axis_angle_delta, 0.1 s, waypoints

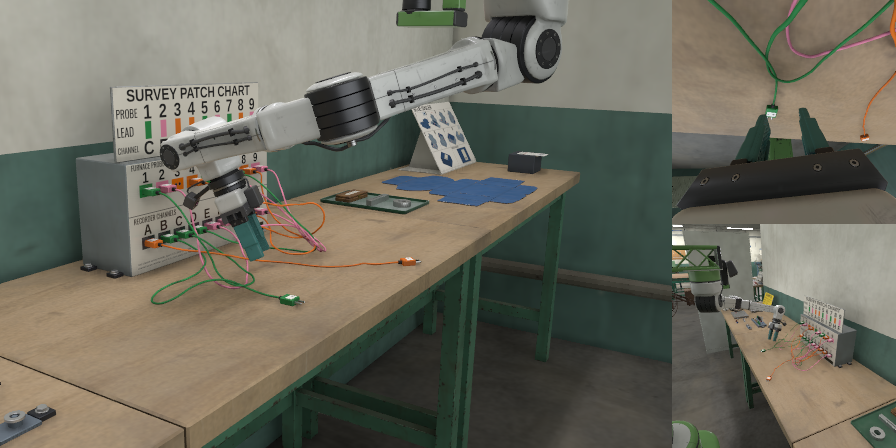R 736 222 93, -36 -18 -91, 43 -90 0, 42. Base. Camera -16 1195 449, 50 -83 -24, -86 -52 2

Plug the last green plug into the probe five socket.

position: -4.1 0.2 -3.0; rotation: 0.03 -0.07 -1.00 22.7
base: 0.0 0.0 0.0
